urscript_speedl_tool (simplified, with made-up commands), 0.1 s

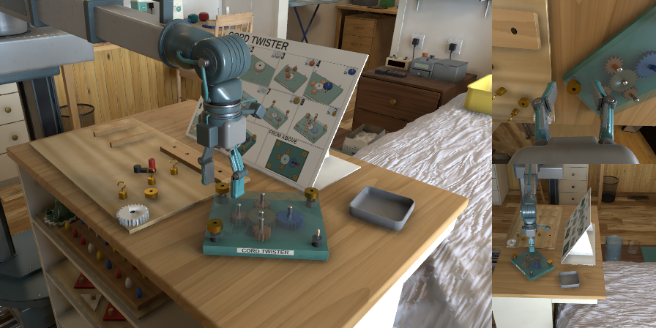R -36 370 663, 0 100 0, 77 0 -64, 60. Base. Camera 430, 1 44 90, 100 -2 0

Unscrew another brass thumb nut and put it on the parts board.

speedl(in_tool([0.000, 0.000, 0.000, 0.03, 0.02, 2.25]), a=5)
rq_move(95)
set_base([0.000, 0.000, 0.00])
